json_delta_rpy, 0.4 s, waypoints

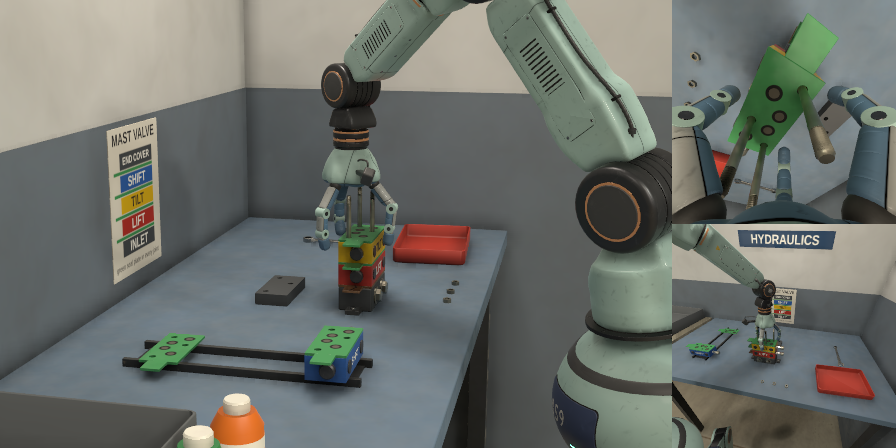R 267 -400 113, -1 0 -100, 92 -40 -1, 107, tips 0 -62 147, 53 31 146, -53 31 146. Base. Camera 583 1232 505, -17 -96 -22, -98 17 0

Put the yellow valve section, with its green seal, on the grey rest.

{"arm": {"position": {"x": -0.4, "y": 0.0, "z": -6.0}, "rotation": {"roll": -0.1, "pitch": -0.1, "yaw": 0.0}, "grip": 0.53, "thumb": {"thumb_x": 0.0, "thumb_y": 7.0, "thumb_z": 0.0}, "index": {"index_x": -17.4, "index_y": -10.9, "index_z": 0.0}, "middle": {"middle_x": 17.9, "middle_y": -10.4, "middle_z": 0.0}}, "base": {"forward": -0.1, "left": 0.1, "turn_left": 0.0}}
